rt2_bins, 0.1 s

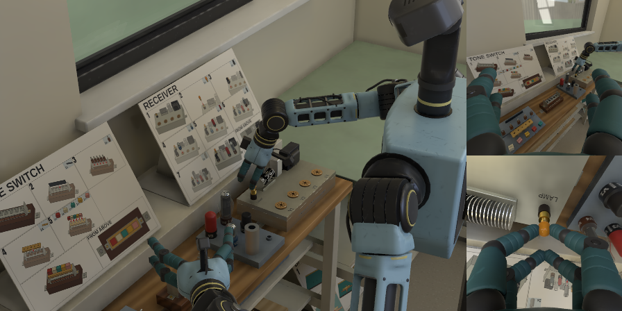R 568 -295 106, 33 4 -94, -14 99 0, 8, tips 19 -12 130, 19 12 130, -19 6 128, -19 -5 127. L 361 375 420, 63 -78 -7, -78 -63 -2, 112, tips 19 66 131, 19 -66 131, -19 -66 131, -19 66 131. Base. Camera -175 1293 1241, 38 -77 -52, -90 -43 -2

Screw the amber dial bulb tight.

0 127 126 128 128 128 86 255 128 128 128 128 128 128 128 128 128 128 128 128 128 128 128 128 128 128 0 128 128 128 128 128 128 128 128 128 128 128 128 128 128 128
